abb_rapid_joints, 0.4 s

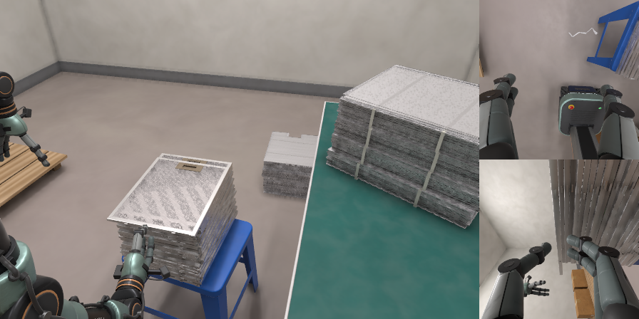R joints -11 2 49 -18 54 -167, 436 -197 552, 96 26 0, 0 0 -100, 23, tips 0 -21 146, 12 20 147, -12 20 147. L joints 24 0 77 0 -101 90, 544 238 655, 0 0 -100, 0 -100 0, 126, tips 0 75 145, 12 -74 147, -12 -74 147. Torso joints 590. Camera -167 -625 1255, 80 22 -56, 26 -97 -1
T_ROB_R: MoveAbsJ [-10.9,2.1,48.7,-18.4,54.2,-166.7], vmax, fine, tool0;
T_ROB_R: g_MoveTo 23.2;
T_ROB_R: Set_thumb [0.0,-20.6,145.7];
T_ROB_R: Set_index [11.5,19.8,146.9];
T_ROB_R: Set_middle [-11.5,19.6,146.5];
T_ROB_L: MoveAbsJ [24.0,0.0,77.2,-0.1,-101.2,90.0], vmax, fine, tool0;
T_ROB_L: g_MoveTo 126.1;
T_ROB_L: Set_thumb [0.0,75.1,145.4];
T_ROB_L: Set_index [11.5,-74.1,146.5];
T_ROB_L: Set_middle [-11.5,-74.1,146.5];
Set_torso [590.5];

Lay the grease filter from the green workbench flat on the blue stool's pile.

T_ROB_R: MoveAbsJ [-15.8,1.3,58.3,-19.6,49.7,-165.5], vmax, fine, tool0;
T_ROB_R: Set_thumb [0.0,-20.6,145.8];
T_ROB_R: Set_index [11.5,19.6,147.0];
T_ROB_R: Set_middle [-11.5,19.2,146.2];
T_ROB_L: MoveAbsJ [24.0,0.0,77.0,-0.1,-101.1,90.0], vmax, fine, tool0;
